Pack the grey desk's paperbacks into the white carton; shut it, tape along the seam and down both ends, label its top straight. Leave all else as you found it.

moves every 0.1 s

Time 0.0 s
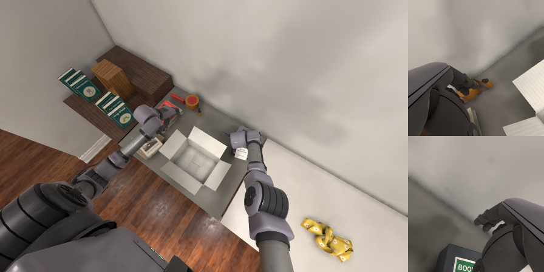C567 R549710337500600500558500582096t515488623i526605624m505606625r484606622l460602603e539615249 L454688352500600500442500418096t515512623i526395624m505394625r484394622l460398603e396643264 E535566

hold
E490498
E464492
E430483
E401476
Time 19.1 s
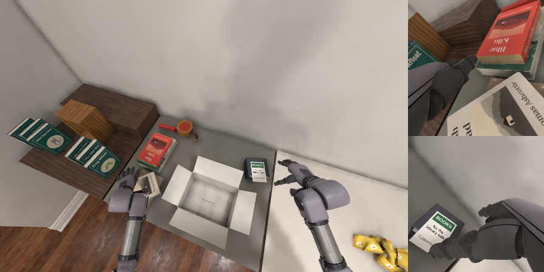C558 R589671297498600500506500600086t562522620i528623616m505623622r483616619l460604602e595646195 L411702298500600500546500411029t556396574i530357597m505347602r480355597l456377585e433657196 E500558

Rt498579455i502520482m500529481r497527482l497515487
Rt481549471m500515489r498517486l497514486 Ll500499499
Ri500503496m500507493r499510490
Rt494506497
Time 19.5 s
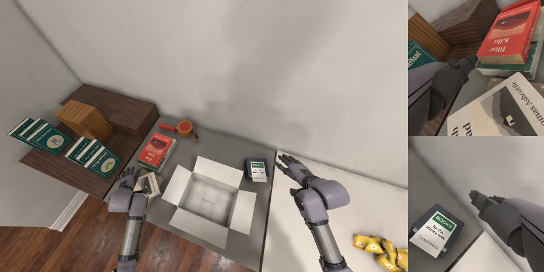C558 R589671297498600500506500600032t562600576i530643598m505652604r480643599l456619589e595646195 L411702298500600500546500411029t557396574i530357597m505346601r480355597l456378585e433657196 E500558

R500500501500501501500t494504498 L501499501500499499500l500499498
R500502506499504503500t494503499 L504498507499497497500t499500500
R499504511498509507500 L508496514498494494500
R498506517497513510500t499501500 L512494520497492491500l500499499
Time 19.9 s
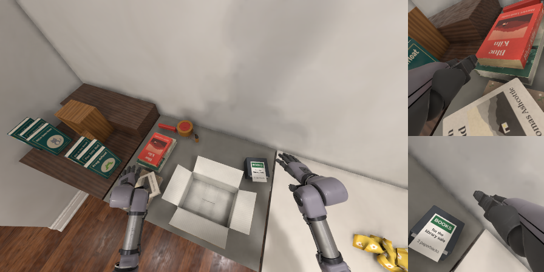C558 R588672300492600499514502599030t556603575i530643597m505653602r480645598l456620589e593647197 L414701302506600499551496414029t555396574i530357597m505346602r480355597l456379587e434657199 E500558

R497507519497514511500t498501500 L514492522497492490500
R495506521496515512500t499500500 L516491523496491489500l500498498
R494505521496515512500 L517489523496491489500l500498498
R492504522496515512500 L518486524496492489500
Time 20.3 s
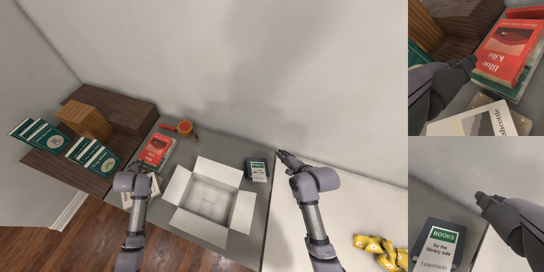C558 R586674308474597497533512594029t555604575i530643597m505653602r480645598l456620589e587650207 L421697311522598495559483421029t556396574i530357597m505346602r480355597l456377585e437657212 E500558

R491504521496514512500t501500500 L519485522496493489500
R488503522495514513500 L520483522495493489500
R487502523495514513500 L522481523495493489500
R485500524495513512500 L522478523495493490500
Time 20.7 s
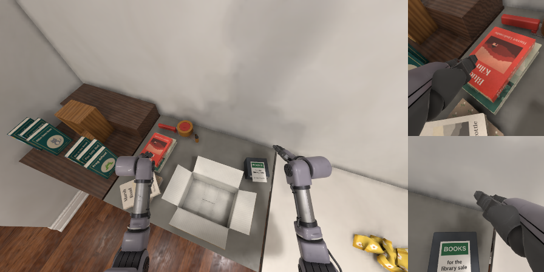C558 R580675318457590498548525584029t556604575i530643597m505653602r480645598l456620589e581651218 L430690320537593491563468429029t556396574i530357597m505346602r480355597l456377585e440654225 E500558

R483499523494513513500 L522477521494494490500
R481497524494513513500 L524474520493495489500
R479496525494513513500 L524471521494495489500
R476495525493512513500 L525469519494495490500
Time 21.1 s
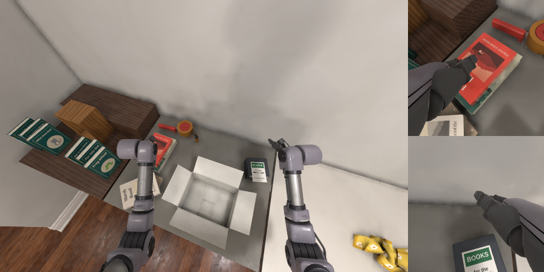C558 R573674326442582500555539574029t556604575i530643597m505653602r480645598l456620589e574649230 L439680327549586487563455437029t556396574i530357597m505346602r480355597l456377585e444649239 E500558

R474493525492512513500 L526469518493495490500
R472490526491512513500 L527470520493495490500
R470488526491512513500 L526472522494494490500
R468487525491511513500 L527477523494492489500
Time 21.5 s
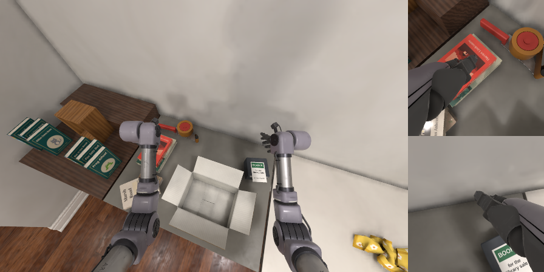C558 R560669338426567502557560556029t556604575i530643597m505653602r480645598l456620589e566645243 L452666335563576484560439448029t556396574i530357597m505346602r480355597l456377585e448641252 E500558

R466485524490510512500 L528480524494490488500
R462481525489510512500 L530480525494488488500
R459478524488510512500 L530478525494488488500
R457476521488509511500 L530478523493489489500
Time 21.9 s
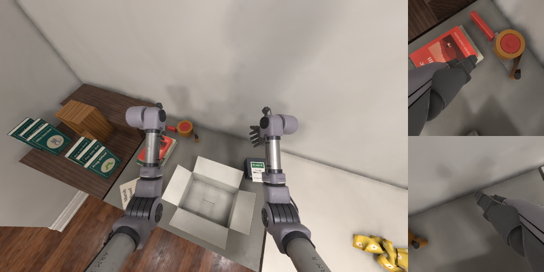C558 R544661348416554504551578537029t556604575i530643597m505653602r480645598l456620589e557637256 L465658346577562489555425464029t556396574i530357597m505346602r480355597l456377585e451633262 E500558

R456474519487508510500 L530476521492489489500
R455471517487507509500 L531475520492489490500
R455469515487506507500 L530474518491489490500
R455469511487505506500 L529473516490490491500
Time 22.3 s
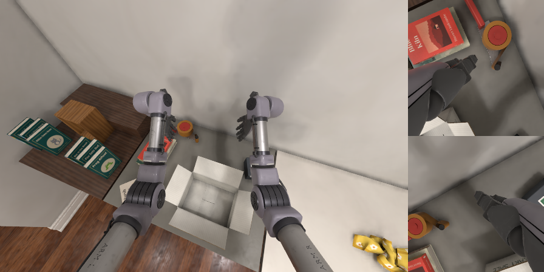C558 R525648355410544503544588517029t556604575i530643597m505653602r480645598l456620588e547625268 L478647353587549494548414483029t556396574i530357597m505346602r480355597l456377585e454622271 E500558

R456469508487505505500 L528473514490491491500
R460470505488504503500 L526475511491492493500
R467474503490503502500 L521479508492493494500
R480485501494502501500 L513487504
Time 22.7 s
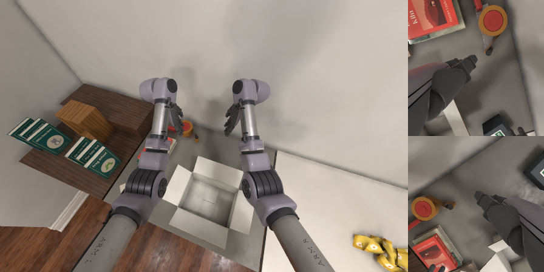C558 R510637357408540502540592500029t556604575i530643597m505653602r480645598l456620589e538613275 L488637358591540498540409499029t556396574i530357597m505346602r480355597l456377585e457612277 E500558

R493495500
L501501499500500500500
hold
hold
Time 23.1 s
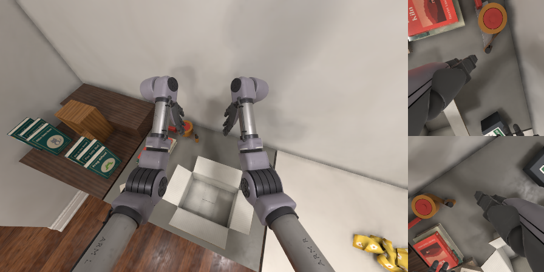C558 R509636357408540502540592499029t556604575i530643597m505653602r480645598l456620588e537612275 L489637358592540498540408499029t556396574i530357597m505346602r480355597l456377585e458611277 E500558

hold
hold
R501500500
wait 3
B498501504
B492506515
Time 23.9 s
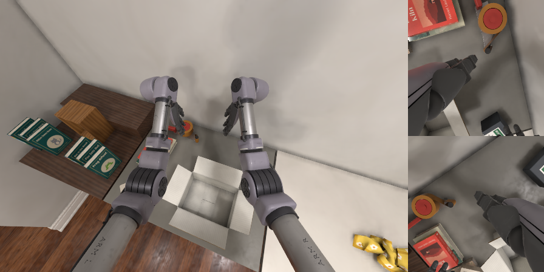C558 R510636357408540502540592500029t556604575i530643597m505653602r480645598l456620588e538612275 L489637358592540498540408499029t556396574i530357597m505346602r480355597l456377585e457611277 E500558

B484514531
B475521547
B468527560
L499500499 B462530569
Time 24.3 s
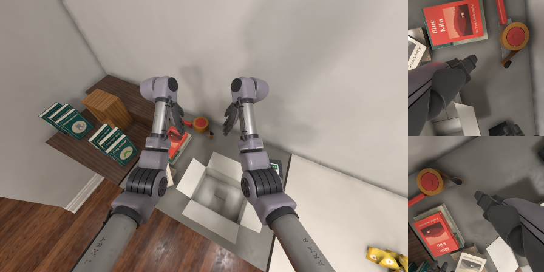C558 R509636357408540502540592500029t556604575i530643597m505653602r480645598l456620588e538612275 L488636358592540498540408499029t556396574i530357597m505346602r480355597l456377585e457611277 E500558

B460532573
B459532574
B462530570
B467526562
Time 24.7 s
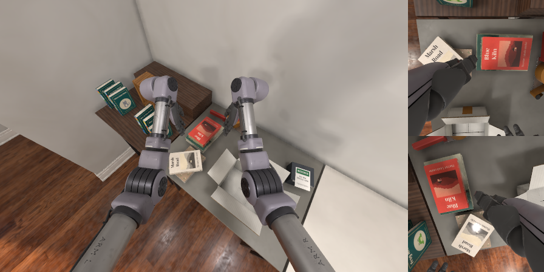C558 R509636357408540502540592500029t556604575i530643597m505653602r480645598l456620588e538612276 L488636358591540498540409499029t556396574i530357597m505346602r480355597l456377585e458611277 E500558

R502500500500500500500 B474521549
B482515535
B490508518
hold
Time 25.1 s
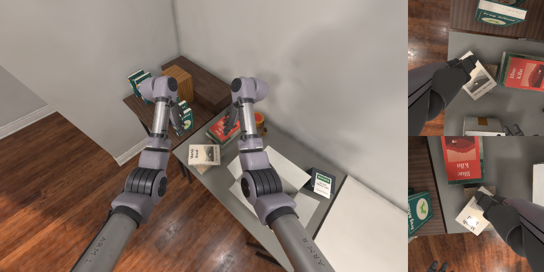C558 R509637357408540502540592499029t556604575i530643597m505653602r480645598l456620588e538612276 L488637358591540498540408499029t556396574i530357597m505346602r480355597l456377585e458611277 E500558

hold
hold
hold
hold
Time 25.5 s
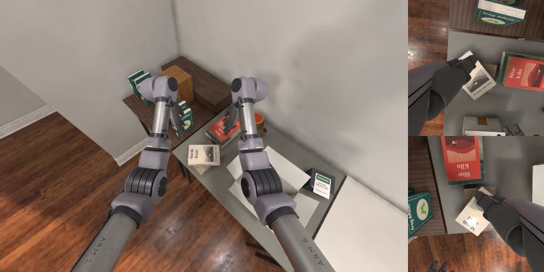C558 R509636357408540502540592500029t556604575i530643597m505653602r480645598l456620588e538612275 L488636358592540498540408499029t556396574i530357597m505346602r480355597l456377585e458611277 E500558

hold
hold
R500503500e500503500 L500503500e500503500
R500510500e500510500 L500510500e500510500
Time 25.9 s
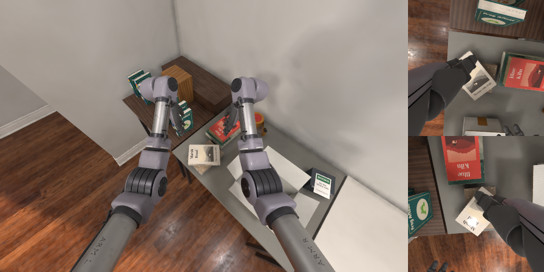C558 R509636357408540502540592500029t556604575i530643597m505653602r480645598l456620588e538612275 L488636358592540498540408499029t556396574i530357597m505346602r480355597l456377585e458611277 E500558

R500519500e500518500 L500519500e500518500
R500525499e500523499 L500525499e500523499
R500526500e500523499 L500526500e500523499
R500525500e500523500 L500525500e500523499
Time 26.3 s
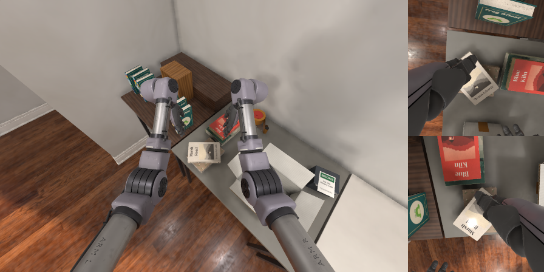C558 R509638357408540501540592499029t556604575i530643597m505653602r480645598l456620588e538611275 L488638358592540498540408499029t556396574i530357597m505346602r480355597l456377585e458610277 E500558

R500520501e500521500 L500521500e500521500
R500514500e500519501 L500514500e500519501
hold
hold
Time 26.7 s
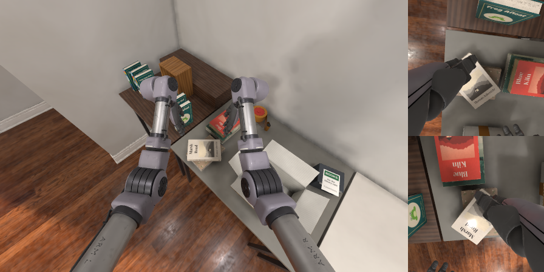C558 R509636357408540502540592500029t556604575i530643597m505653602r480645598l456620588e538612276 L488636358592540498540408499029t556396574i530357597m505346602r480355597l456377585e458611277 E500558

hold
hold
hold
R502512498 L499512498
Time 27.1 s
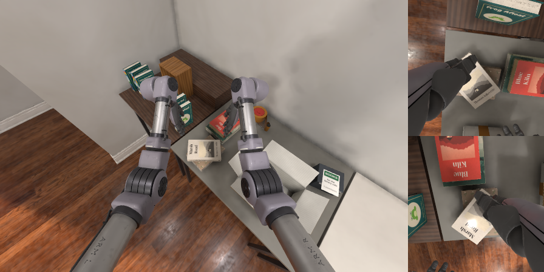C558 R509637357408540502540592500029t556604575i530643597m505653602r480645598l456620588e538612275 L488637358592540498540408499029t556396574i530357597m505346602r480355597l456377585e458611277 E500558

R504524497 L497524497500500499500
R506536494500500501500 L495537494
R506540492 L494541492
R507543491500500501500 L494544491
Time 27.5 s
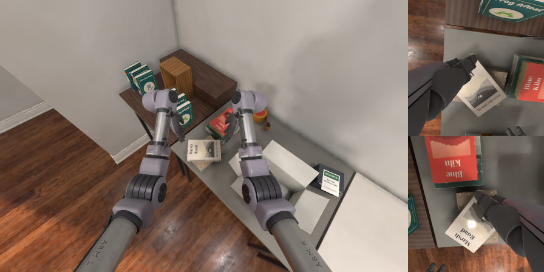C558 R512651355408539501539592500029t556604575i530643597m505653602r480645598l456620588e539618272 L487651355592539498539408499029t556396574i530357597m505346602r480355597l456377585e456617274 E500558

R507543490 L493543490500499499500
R507538490 L494537490
R505530491 L495529491
R503516495 L498516495
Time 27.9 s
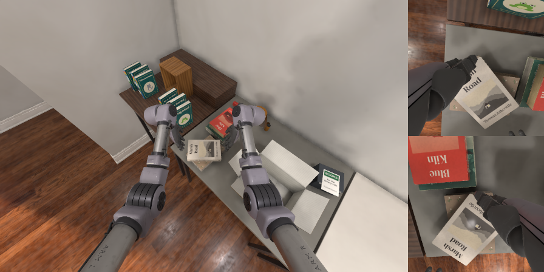C558 R514665351408539501539592500029t556604575i530643597m505653602r480645598l456620588e541624268 L484665351592538498538408499029t556396574i530357597m505346602r480355597l456377585e454624269 E500558

R501506499
R500500501
hold
L500500500
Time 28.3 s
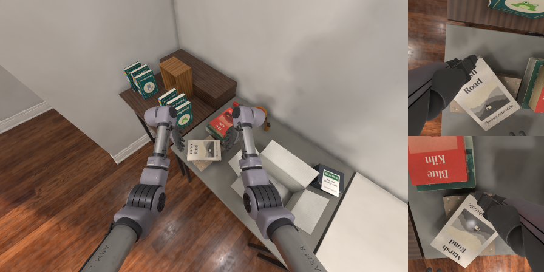C558 R514666351408539501539592500029t556604575i530643597m505653602r480645598l456620588e541625267 L484666351592539499539408499029t556396574i530357597m505346602r480355597l456377585e454625269 E500558

hold
R499504500 L500505500
R498513500 L501513500
R498521500 L502521500
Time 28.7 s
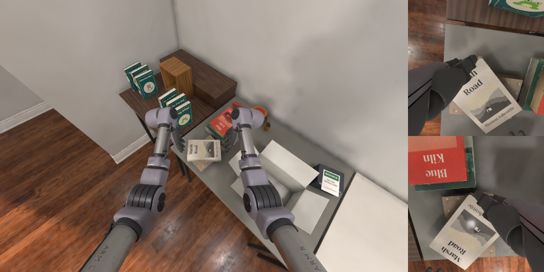C558 R513669351408539501539592500029t556604575i530643597m505653602r480645598l456620588e541625267 L485669351592538499538408499029t556396574i530357597m505346602r480355597l456377585e454625269 E500558

R497525500 L503525500
R496524500 L504525500
R495522500 L506522500
R493516500 L508515500
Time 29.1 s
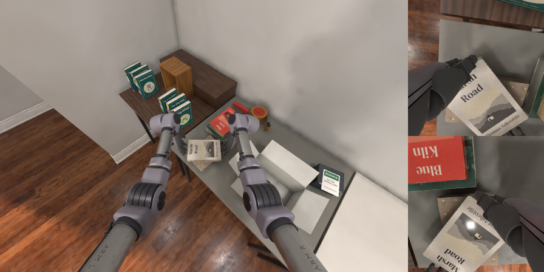C558 R512679351408538501538592500029t556604575i530643597m505653602r480645598l456620588e541624268 L486679351592538499538408499029t556396574i530357597m505346602r480355597l456377585e455624269 E500558

R490508501 L511508500
R488501501 L511502500
R488501499 L510500500
R490501499 L509500500m500502502
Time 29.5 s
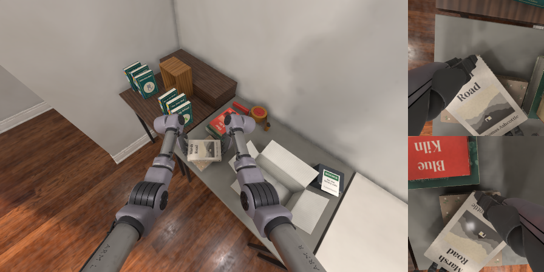C558 R509679351409541501541591500032t556604575i531645594m505656599r480647595l456620588e538623268 L489680352592540499540408499032t556396574i531355594m505344599r480353595l456377585e457622270 E500558

R492501499
Ri500497504m500497504 L506500499m500504505r500503503
Rm500496505r500497504 Lm500504504r500504504
Rm500495506r500496504 Li500503504m500504505r500504505
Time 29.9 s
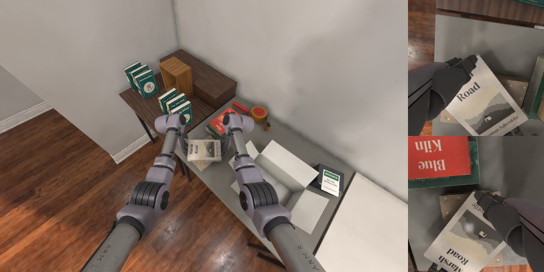C558 R508679351409542501542591500032t556604575i531646594m505656599r480647595l456620588e538623268 L490680352591541499541409499032t556396574i531355594m505344599r480353595l456377585e457622270 E500558

R494497499 L506496499m500505506r500503504
R494490499 L506489499i499504505m500504505
R493479500m500494506r500496505 L506479501i499505506m500505507r501505506
R493469502i499496504m500494507r500496505 L507469503m500506507
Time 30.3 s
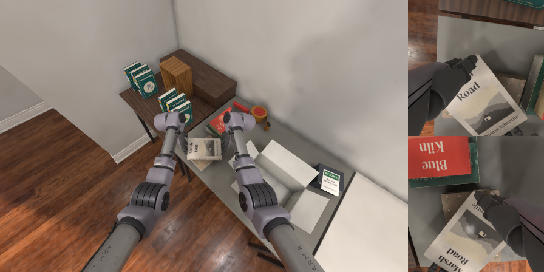C558 R508674351409542502542591499032t556604575i531646594m505656599r480647595l456620588e537623268 L490674352591541499541409499032t556396574i531354594m505344599r480353595l456377585e458623269 E500558

R492461506m500493508 L508461506i499506507m500506508r501506507
R492455508i499495506r501495506 L508455507500501497500i499506507m500508508
R492452509i499494507m500492509r501494507 L508452509500501497500i499507508r501507508
R491450509 L508450509m500508508
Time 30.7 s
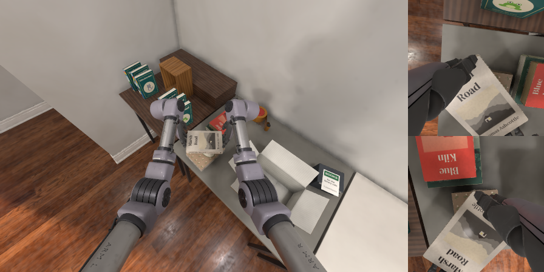C558 R508657354409542502542591499032t556604575i531645594m505656599r480647595l456620588e537620270 L490657355590543499543410499031t556396574i530356596m505345600r480354596l456377585e459619272 E500558

R491450509500499503500i499492508m500491510r501493508 L508450509500500497500
R491450509i499492508m500491510 L509451508i499507507m500507508r501507507
R490458504i499492508m500491510r501493508 L508459503
R488471494m500491509 L506472494i499507507m500508508r501507508
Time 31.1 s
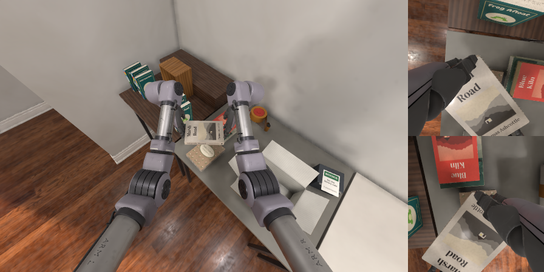C558 R508640357410544501544590499030t556604575i530644596m505654601r480645597l456620588e536613275 L490640357590544499544410499030t556396574i530356596m505346601r480355597l456377585e460612276 E500558

R487485488500500505500i499492508m500491509r501493507 L506485489500501495500m500508508
Rm500491509 L507494492i499507508r501507508
Lm500508509r501507507
R491498500i499492508 Lr501508508
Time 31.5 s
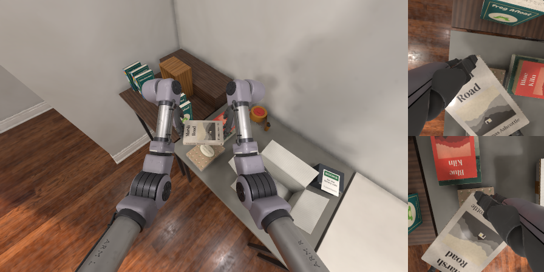C558 R507637354410544502544590499029t556604575i530643596m505654601r480645597l456620588e534614273 L489637355590545499545410499030t556396574i530356596m505346601r480355597l456377585e460614275 E500558

Rm500491509 L509499499r501507507
Rr501494507 Lr501508508
hold
Ri499492509 Lm500509509 B500500497
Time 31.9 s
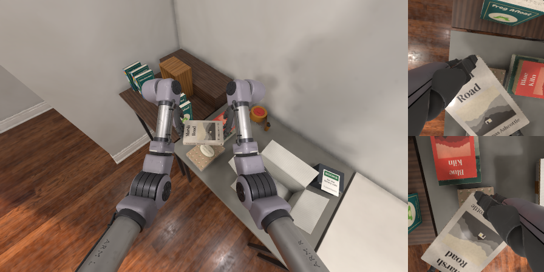C558 R507637354410544502544590499029t556604575i530643596m505653602r480645598l456620588e534614273 L489637355590545499545410499030t556396574i530356597m505346601r480355597l456377585e460614275 E500558

Li499508508 B499502489
B497505478
Ri499493508m500491509r501494506 B496508465
B495511454
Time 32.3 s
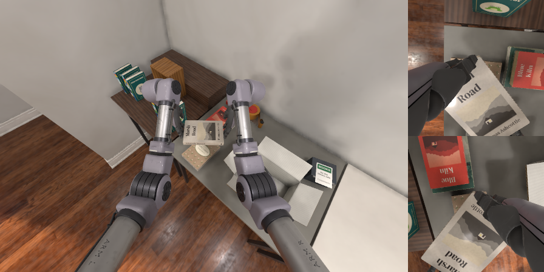C558 R507637354410544502544590499030t556604575i530643597m505653602r480645598l456620588e534614273 L489637355589545499545411499029t556396574i530357597m505347602r480356597l456377585e460614275 E500558

B494514443
Lr501507508 B492516434
Ri499493507 B491518427
Ri499493508 Li499507507m500508509 B491519422
